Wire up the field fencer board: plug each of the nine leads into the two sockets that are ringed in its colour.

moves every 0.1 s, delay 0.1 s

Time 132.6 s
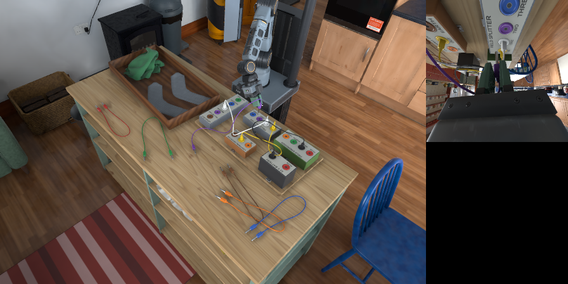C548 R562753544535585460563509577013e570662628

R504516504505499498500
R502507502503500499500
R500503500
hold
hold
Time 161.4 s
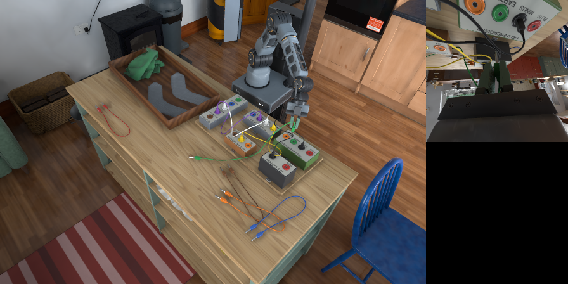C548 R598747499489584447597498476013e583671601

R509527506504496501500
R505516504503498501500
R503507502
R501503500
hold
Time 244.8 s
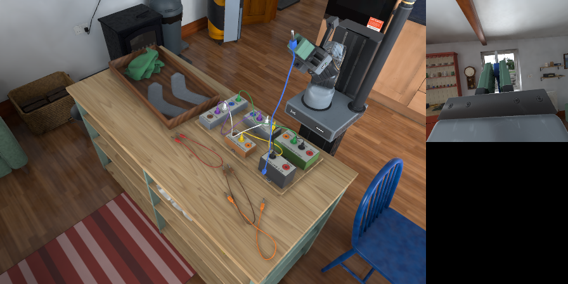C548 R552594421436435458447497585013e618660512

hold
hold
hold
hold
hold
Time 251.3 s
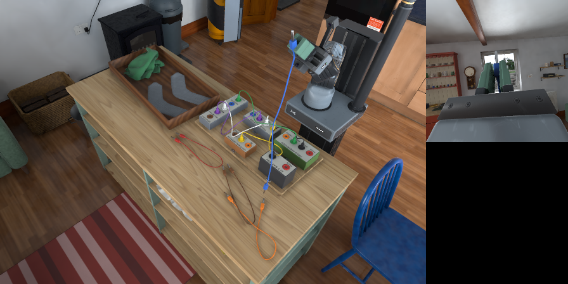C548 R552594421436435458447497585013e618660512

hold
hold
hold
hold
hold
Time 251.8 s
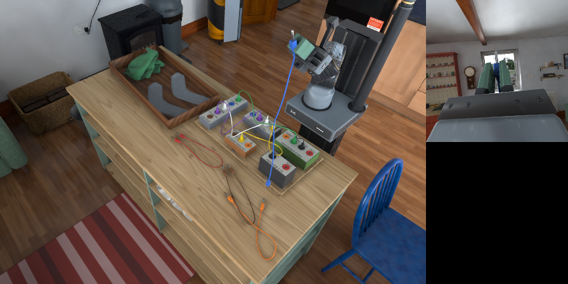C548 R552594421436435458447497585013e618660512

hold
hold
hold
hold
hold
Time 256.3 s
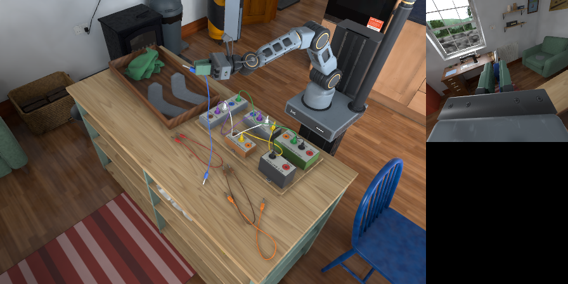C548 R487652478404493474474500597013e606651537

R513540541501516485500
R513540542501517483500
R513539542501517482500
R514540543501518481500
R515539541501518480500
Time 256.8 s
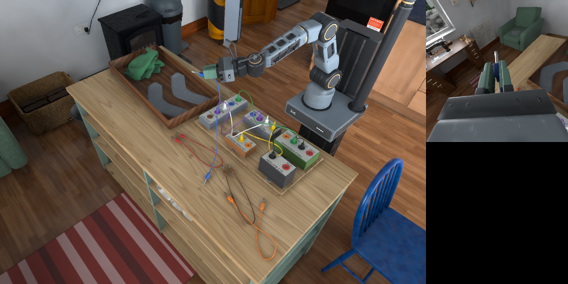C548 R494673500402521502503502600013e614646543

R515538539500517478500
R515538538499516476500
R515537537497515476500
R515535534496513476500
R515533532495512476500
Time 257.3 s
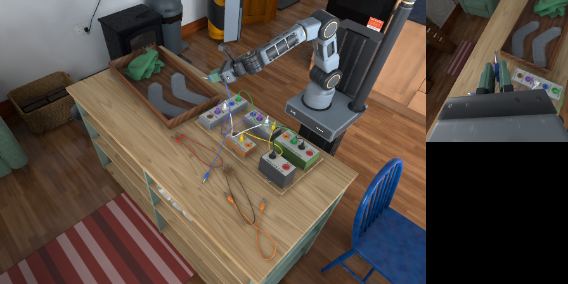C548 R502693522423557529532496595013e614645546

R514532531494511476500
R514532531491510476500
R515532531489509476500
R516531530488508477500
R516531530486508478500
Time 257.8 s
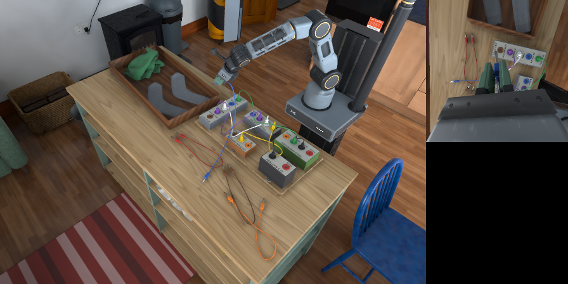C548 R510711539462588529547491588013e608647550

R515531529484508479500
R515531530483508480500
R515532531482508482500
R516533532481509483500
R516534533482510485500
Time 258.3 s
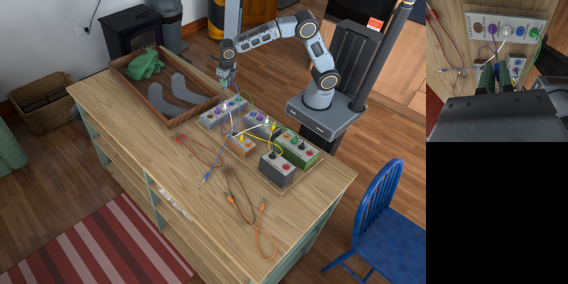C548 R519728555501600503557497582013e599651558

R515536534483510487500
R514539532485510488500
R512540528488509489500
R509540520493507490500
R506538512497504492500
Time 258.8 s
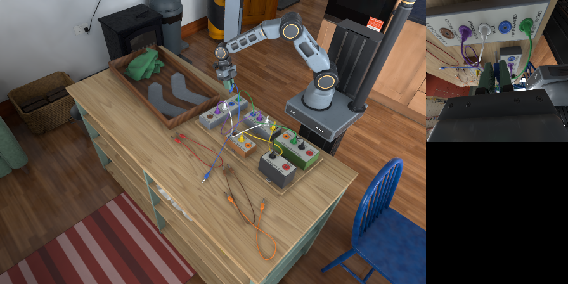C548 R527748572523593471572504570013e588660571

R503528506499502495500
R501516503499501497500
R501507502
hold
hold
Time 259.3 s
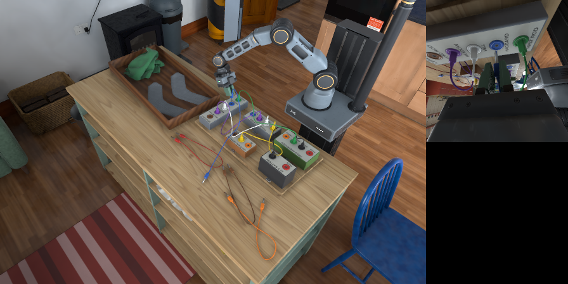C548 R528761576530589466575500567013e582669576

R500500500
hold
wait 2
R501504500498500498500
R502508501497500497500
R502509501497500497500
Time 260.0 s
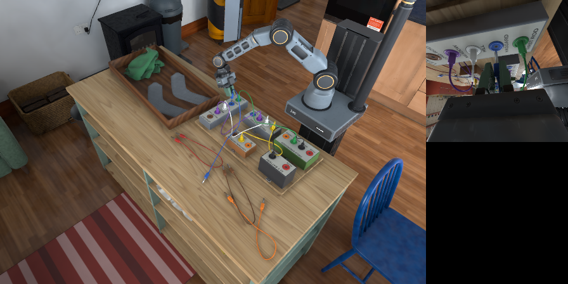C548 R529762576532588465575500567013e581669576

R501508500
R500509500
R500510500
R500508500
hold
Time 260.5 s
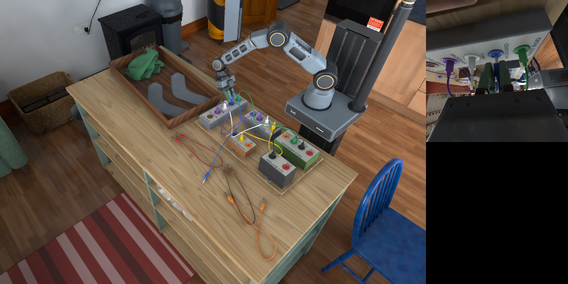C548 R529767577533587463575500567013e579673577

hold
R500512500
R500522500
R500523500
R501521499
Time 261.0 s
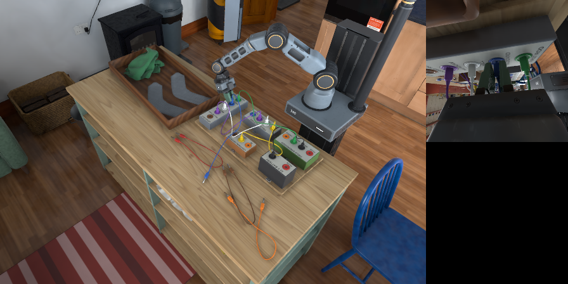C548 R529772577533587463575500567013e577675578

R501516499
R501515500
R501508500
R501503500
R501502499
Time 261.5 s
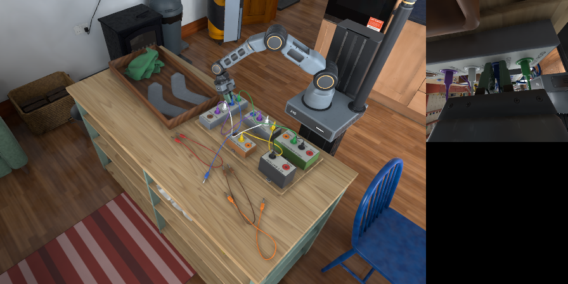C548 R529773577534586462575500566013e576677578

hold
hold
R501500500
R501499500
hold
R501499500501499500517
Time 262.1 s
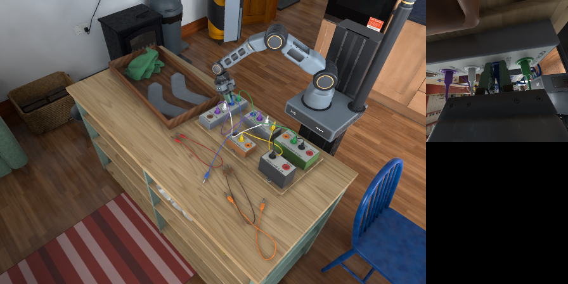C548 R529773576533587462575500566013e577676578

hold
hold
hold
hold
hold
hold
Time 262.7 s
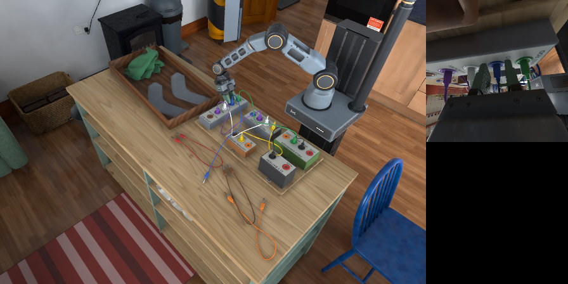C548 R529773576533587463574500567030e577676577

hold
R494479504500502501504
R488458506501503502500
R484450503502506503500
R482454494502510504500
R481462480501517503500
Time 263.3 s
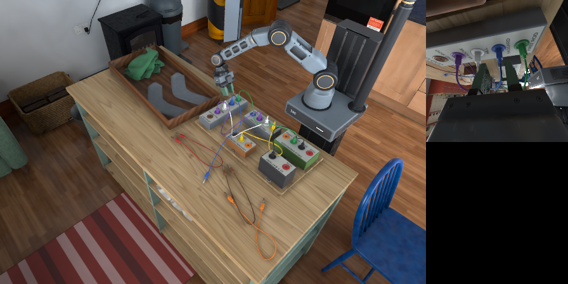C548 R525758578529588463578501563034e580670577

R483471468500525499500
R484480458498532495500
R485486452496536492500
R488492451495536489500
R490498450494536486500
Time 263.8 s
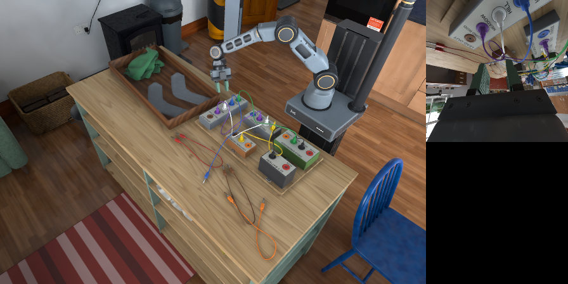C548 R516744560512587453598497519034e585663570

R492503451493536484500
R494506453492535482500
R495508456492534480500
R495510456492533478500
R495511457492532477500
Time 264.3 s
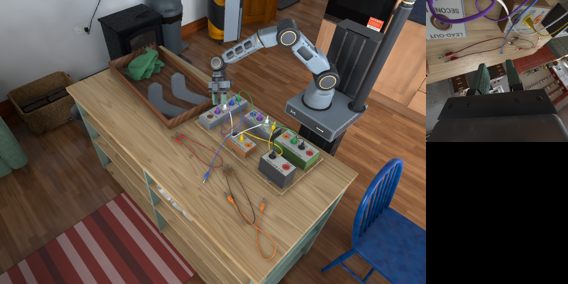C548 R511745534502579438584465458034e584663562

R495512458492533476500
R495512460492532476500
R494512460491531475500
R493511462491530475500
R493511463492530474500
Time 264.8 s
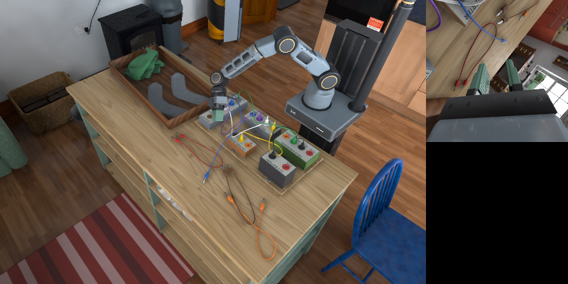C548 R508751512495569428525431432034e580668554

R493512463491530474500
R493513463491530473500
R493513465490529473500
R492512466490529473500
R491512466489528472500
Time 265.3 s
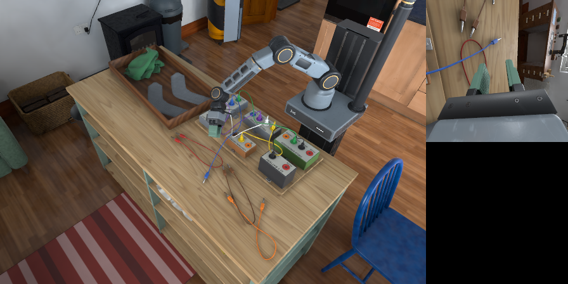C548 R505758492486562422453427450034e577675545

R491512466489528472500
R491513467488528472500
R491513468487527472500
R491513468487527472500
R491514470487526473500
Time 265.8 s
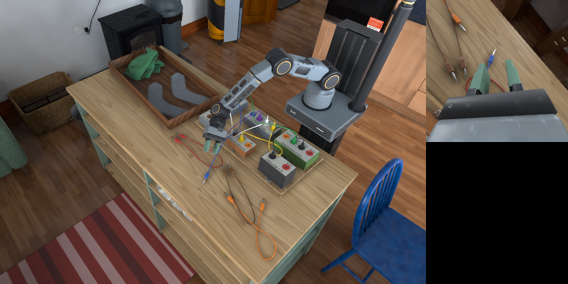C548 R500764473476555420408460500034e575684536

R493517476489520479500
R494520483491515485500
R496515490494509491500
R498509494497505495500
R499504498499502498500
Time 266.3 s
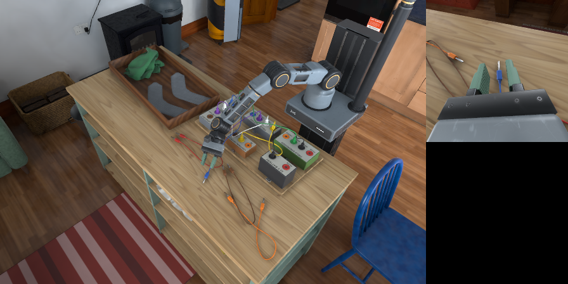C548 R496773462468550420407497536034e573695529

R500503500499501499500
hold
hold
hold
R500514500500502500500
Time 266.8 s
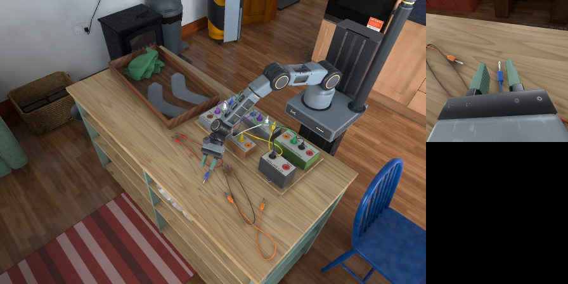C548 R496774461467550420407500538034e573696529

R501528500500504500500
R501529499501503500500
R500519500
R500511501
hold
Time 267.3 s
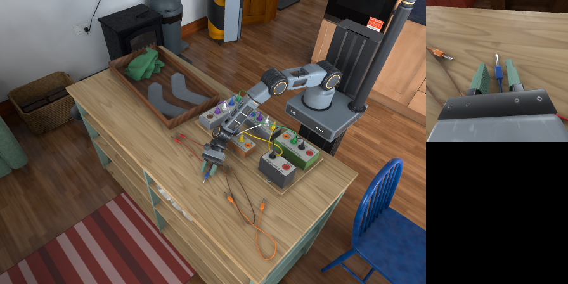C548 R497786461464550421409500541034e572703527

hold
hold
R501503502
R502506503500500500466
hold
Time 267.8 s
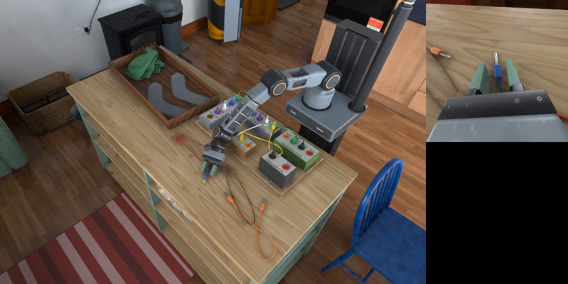C548 R497787462464550421409500542034e572704527

hold
R500502501
hold
hold
hold
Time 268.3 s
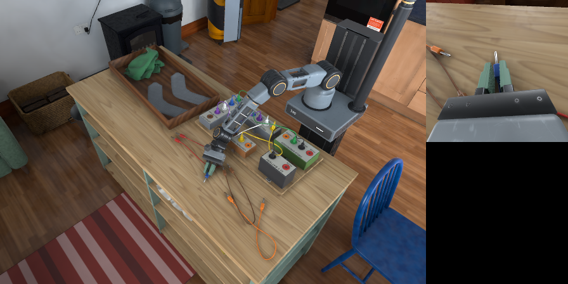C548 R497787462464550421409500541013e572704527

hold
R500478502
R502455504501498502500
R506443508502494506500
R511448514504490509500
R515451519507486512500
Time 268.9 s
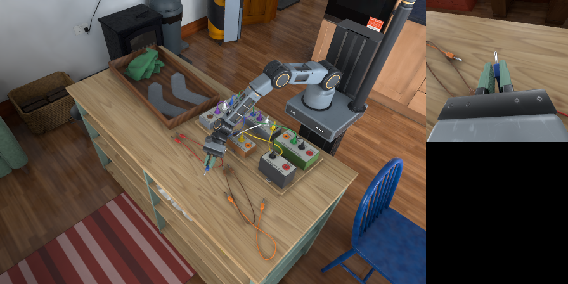C548 R498772464465550421408496538013e574691530

R518452524508483515500
R520453527508481516500
R520455527509480516500
R520457528509480517500
R521458528509480518500
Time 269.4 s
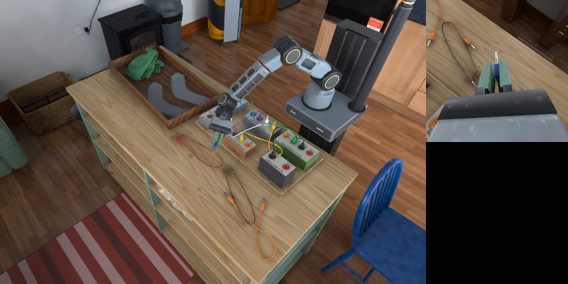C548 R507747477475553419406467507013e584668540

R521461529509479518500
R521464529509479517500
R520468529509479517500
R520471529509479518500
R520477529509480518500
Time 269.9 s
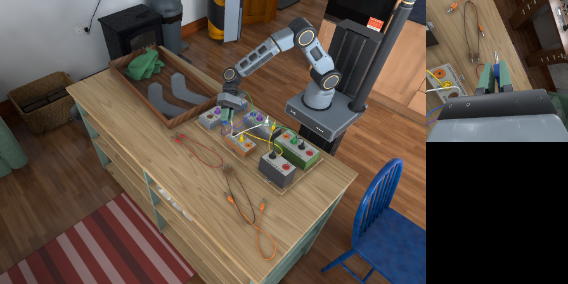C548 R518726492487560421427440467013e597654549

R520481529509480517500
R520485529509480517500
R520489529509480518500
R520494530510479518500
R520499530510479518500
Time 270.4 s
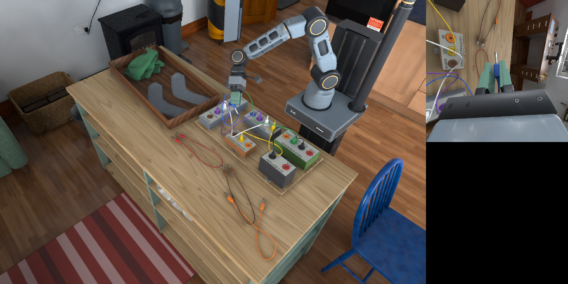C548 R529717508493569428467430437013e609646555

R520504530509479518500
R519508530509480517500
R519513530509480517500
R518517529509480518500
R519521529510480518500
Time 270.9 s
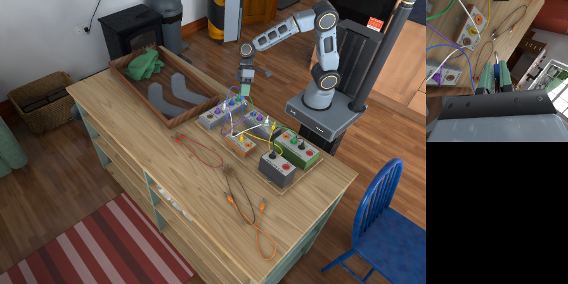C548 R540719524493578438516439422013e619642559

R519524529510481517500
R518527530509480517500
R517529530509480518500
R518533530510480518500
R519534529510480518500
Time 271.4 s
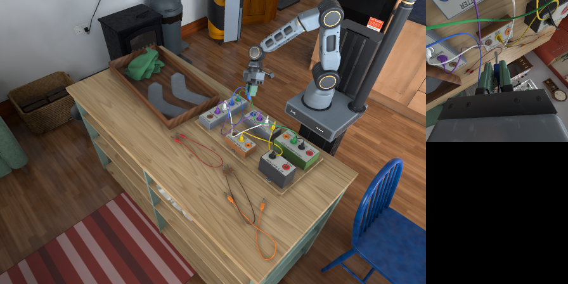C548 R550733540487584448561465429013e625640562

R518535529509480517500
R517537527509482516500
R511538519506487511500
R507538510504493506500
R503529504502497503500
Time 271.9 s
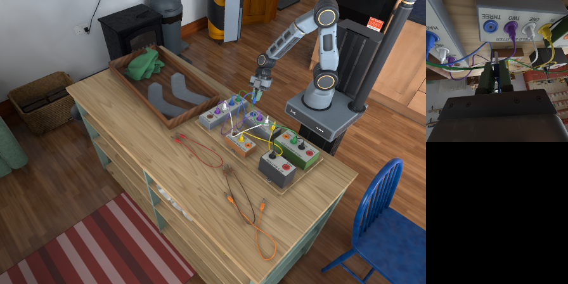C548 R559752554478586455586496450013e620642565

R501517502501498502500
R501508501
hold
R500500500
hold
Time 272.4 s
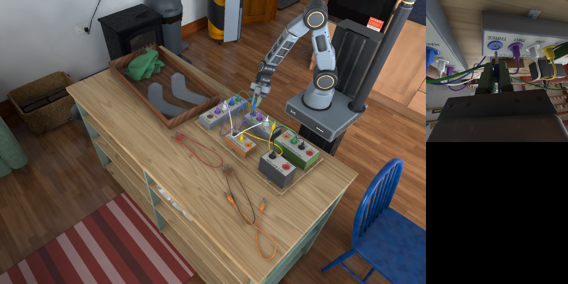C548 R559761555476587456588500453013e612644568

hold
R500503500
R501507500500500501500
R501508500
R501507500
R501509500
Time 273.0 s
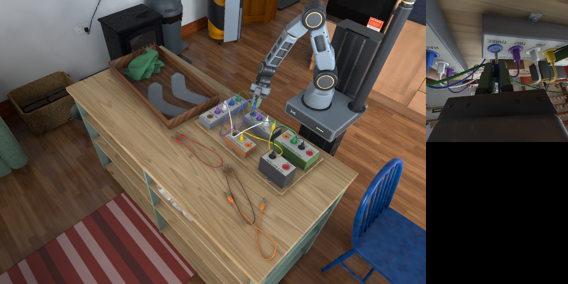C548 R560764555476586456588500453013e610645568

R500511500
R500508500
hold
hold
R501511500
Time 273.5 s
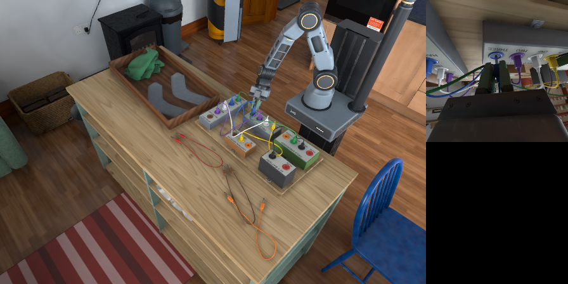C548 R560767555475586456588501453013e606647569

R501522500
R501523500
R502520499
R502514499
hold
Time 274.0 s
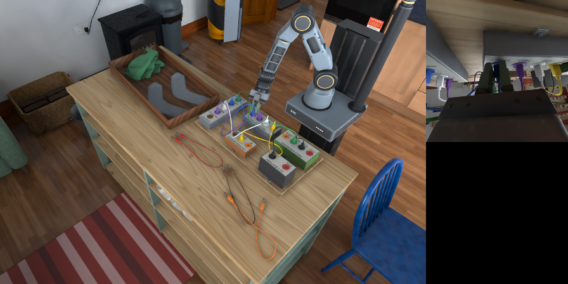C548 R559773556474585454588501452013e600651571

R502506499
R502501499
R502500499
hold
hold
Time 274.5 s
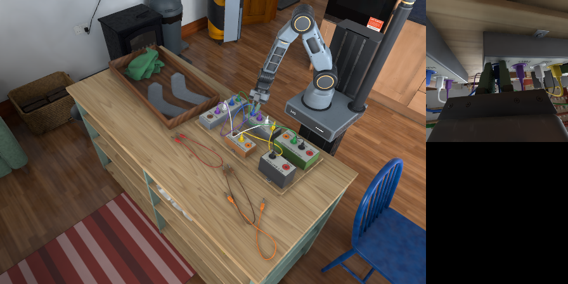C548 R559773555475586455588501452013e601651571

R502499500
R502498499
hold
R502499500500499500517
hold
hold
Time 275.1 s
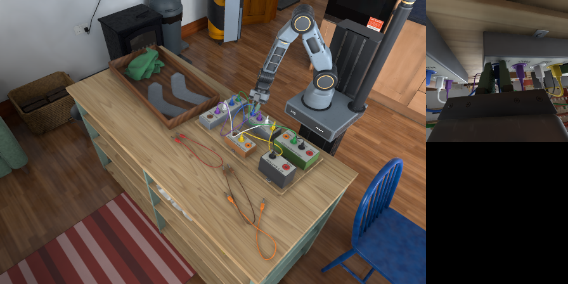C548 R559773555475586455588501453013e601651570

hold
R500499500
hold
hold
hold
R502479505500500500504
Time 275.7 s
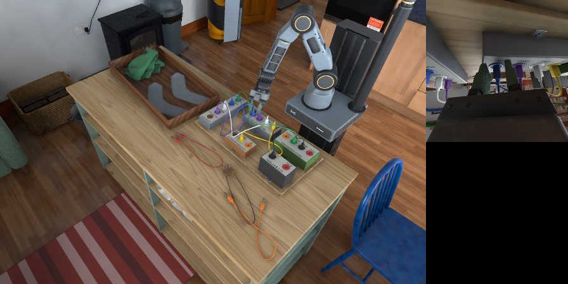C548 R560773555476586455588501453030e601650570

R503457509501499500500
R501447508503498501500
R494449503505497501500
R481457497510493502500
R469467492516489504500
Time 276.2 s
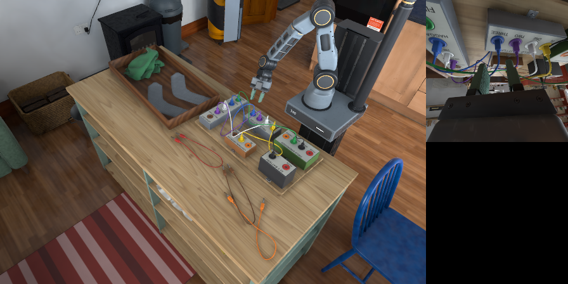C548 R559753558476588458589504456034e621641566

R458479487520486505500
R453491484522484506500
R451499483524483506500
R450503483524484507500
R449506483524484507500
